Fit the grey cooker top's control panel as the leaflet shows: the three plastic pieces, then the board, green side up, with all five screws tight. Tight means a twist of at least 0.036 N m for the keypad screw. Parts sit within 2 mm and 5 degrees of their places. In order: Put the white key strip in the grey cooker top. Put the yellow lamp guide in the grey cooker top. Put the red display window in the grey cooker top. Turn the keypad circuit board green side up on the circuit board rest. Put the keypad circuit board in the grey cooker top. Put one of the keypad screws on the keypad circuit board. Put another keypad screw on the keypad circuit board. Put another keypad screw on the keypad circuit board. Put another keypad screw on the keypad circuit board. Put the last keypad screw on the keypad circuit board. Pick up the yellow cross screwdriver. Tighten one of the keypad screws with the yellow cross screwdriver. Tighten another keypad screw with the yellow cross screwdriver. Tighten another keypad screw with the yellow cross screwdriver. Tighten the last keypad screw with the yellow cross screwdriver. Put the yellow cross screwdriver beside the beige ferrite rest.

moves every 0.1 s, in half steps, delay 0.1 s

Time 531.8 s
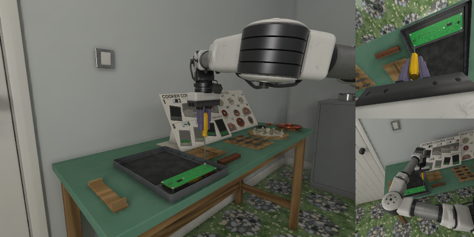C509 R526539419500600500417500444019e539487329

R499492498500492500500
R498490497500450500500
R496494495500404500500
R496500495499380498500e502492496
R496500495499376498500
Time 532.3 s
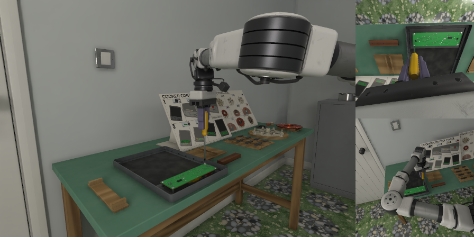C509 R525538418500600500449500414019e539485329

R498500494500374500500
R501498494498374501500e504488495
R504500495499376498500
R502500496499376498500
R504500495500374500500e504486495
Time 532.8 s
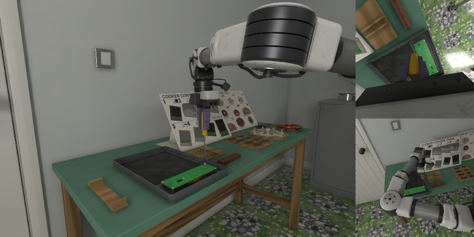C509 R525538417501600500555499416019e540483328

R505500496498374501500
R505500496500374500500
R504500499500374500500
R506500501500374500500e503486500
R507500502499376498500
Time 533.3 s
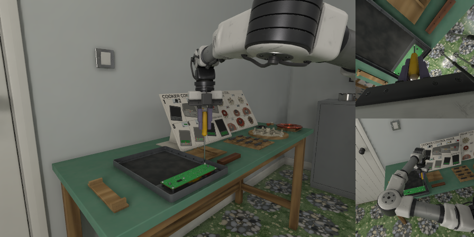C509 R526538416500600500599500514019e541478326

R507500502499376498500
R505500504498374501500
R504500505498374501500
R502500506500374500500
R500498507500374500500e503480508
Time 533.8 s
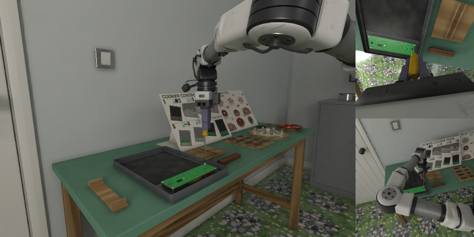C509 R528538417500600500531500595019e542472327

R501498504499374498500
R499500506499374498500
R496502505498382501500
R498506504498424501500
R500510500500478500500
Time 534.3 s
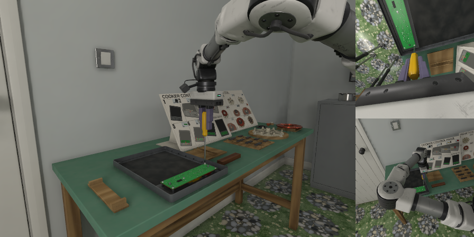C509 R527538418500600500432500573019e543465330

R502508499502544499500
R502506496502596499500
R502506496500622500500
R501506494500628500500
R500506493502628499500
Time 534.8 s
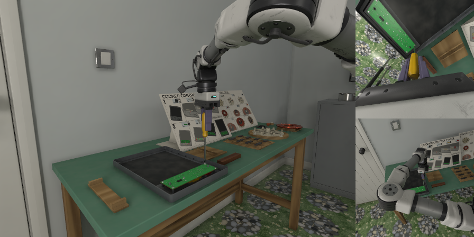C509 R528539418500600499485501599019e543468329

R497506492502628499500
R498506494502628499500
R496506495500628500500
R495506496500628500500
R493506498502628499500
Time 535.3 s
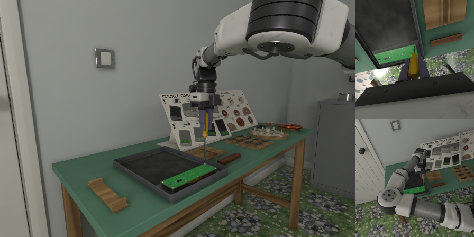C509 R527539417500600500583500556019e542475327

R493506498502628499500
R494506499500628500500
R494506502500628500500
R494506502500628500500
R494506502502628499500
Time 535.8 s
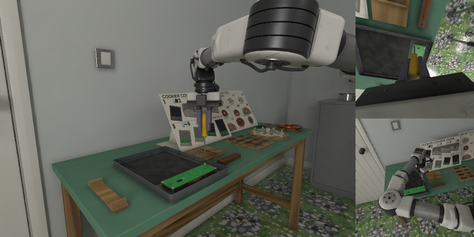C509 R526539417501600499586499450019e541480327

R497506502500626500500
R498506504501626502500
R499506506501628502500
R499506506500628500500
R501506504500628500500
